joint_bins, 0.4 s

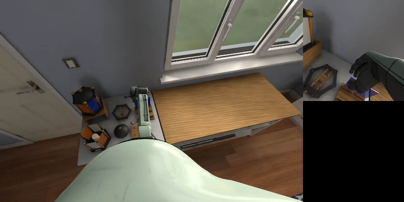R joints 4 21 78 15 -63 -6, 721 28 956, -1 19 -98, 100 5 0, 22, tips 19 35 149, 31 77 150, 8 77 151, -13 49 79. Torso joints 818. Base. Camera 101 -13 1787, 56 -10 -82, -18 -98 0

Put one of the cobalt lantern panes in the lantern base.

140 146 92 142 140 109 49 128 128 128 128 128 128 128 128 128 128 128 128 128 128 128 128
